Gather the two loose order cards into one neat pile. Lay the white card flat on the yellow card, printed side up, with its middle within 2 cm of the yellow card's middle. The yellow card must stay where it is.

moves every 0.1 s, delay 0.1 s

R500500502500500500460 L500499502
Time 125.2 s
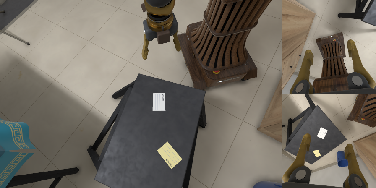C566 R500612330500600500598500517100e518499380 L612609329500600500402500483100e678539366

R499503499499498502460 L500499501
R498509496497496504460
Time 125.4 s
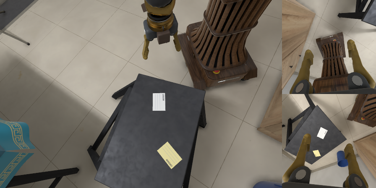C566 R500612330500600500598500518093e518499380 L612609329500600500402500483100e678539366

R497518490494492508469
R495527485492489511500
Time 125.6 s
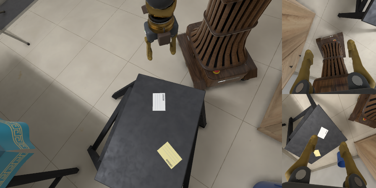C566 R500614329498600498598503520056e519500379 L612609329500600500402500483100e678539366

R494534482490486514500
R493537480489485515500
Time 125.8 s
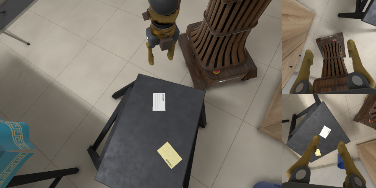C566 R499618326491599494596511527054e521501376 L612609329500600500402500483100e678539366

R493537479489484516500
R494537479489484516500
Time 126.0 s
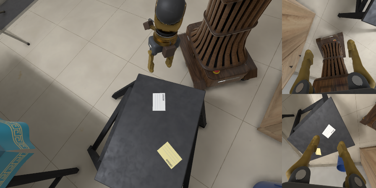C566 R498625322483598487592521534054e524505370 L612609329500600500402500483100e678539366

R494537479489485516500
R494537480488485515500
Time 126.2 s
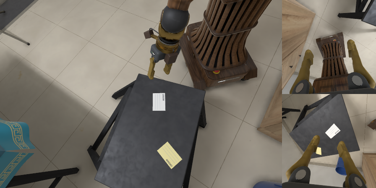C566 R496632319475594479585532541054e529510363 L612609329500600500402500483100e678539366

R494537479488485515500
R494536479488484516500
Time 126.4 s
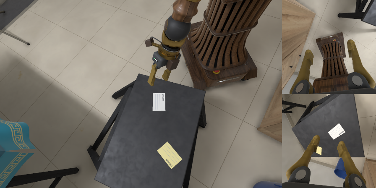C566 R495638315469590471578542546054e535517356 L612609329500600500402500483100e678539366

R494536479489484516500
R494536479489484516500
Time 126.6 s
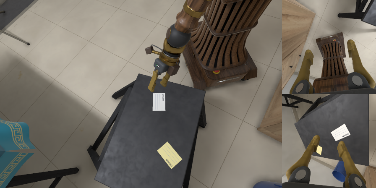C566 R494644311463585462569552550054e542526349 L612609329500600500402500483100e678539366

R494538479489484516500
R495539479488484516500
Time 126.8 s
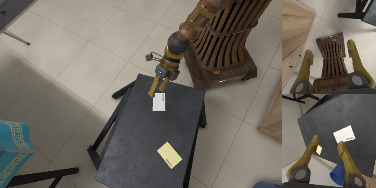C566 R493651308460579454559561553054e549537345 L612609329500600500402500483100e678539366

R496536482489486514500
R498530486491488512500
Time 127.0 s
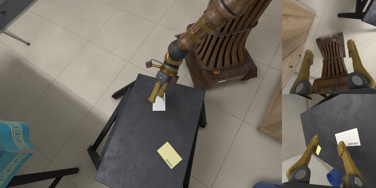C566 R492658304457572446548569554054e555551342 L612609329500600500402500483100e678539366

R498520491494492508500
hold
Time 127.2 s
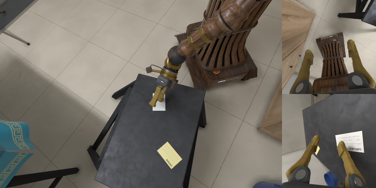C566 R492663302457567439540574554054e558562341 L612609329500600500402500483100e678539366

R499503499
hold
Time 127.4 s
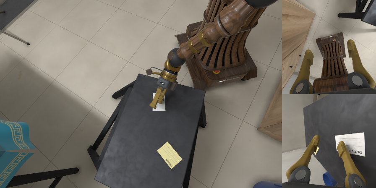C566 R491665301457565437537576553054e560567342 L612609329500600500402500483100e678539366

hold
hold
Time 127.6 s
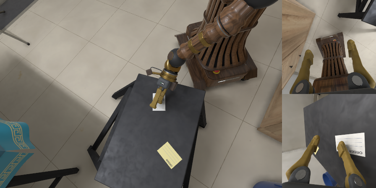C566 R491665301457565437537576553054e560568342 L612609329500600500402500483100e678539366

hold
hold
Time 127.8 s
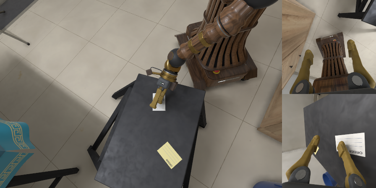C566 R491665301456565437537576553054e560568342 L612609329500600500402500483100e678539366

R499498501
hold
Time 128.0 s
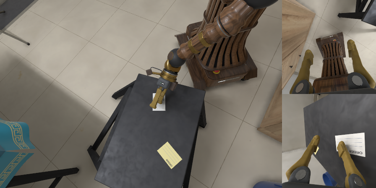C566 R491665301456565437537576553054e560568342 L612609329500600500402500483100e678539366

R499498502
hold
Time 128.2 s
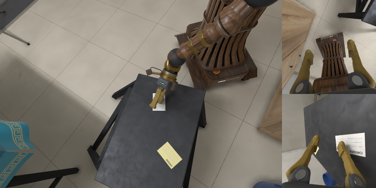C566 R491665301456565437537576553054e560568342 L612609329500600500402500483100e678539366

hold
hold
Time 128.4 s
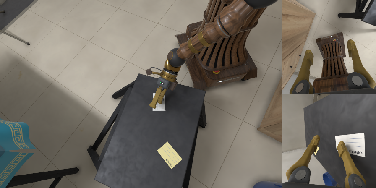C566 R491665301456565437537576553054e560568342 L612609329500600500402500483100e678539366

R499501501
R499507500499500501500
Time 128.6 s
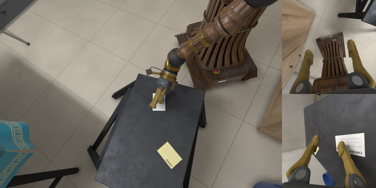C566 R491665301456565437537576553054e560568342 L612609329500600500402500483100e678539366

R499511500
hold
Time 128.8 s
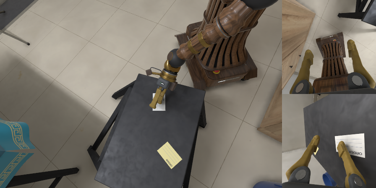C566 R491666301456564437537577553054e560569342 L612609329500600500402500483100e678539366

hold
R500501501
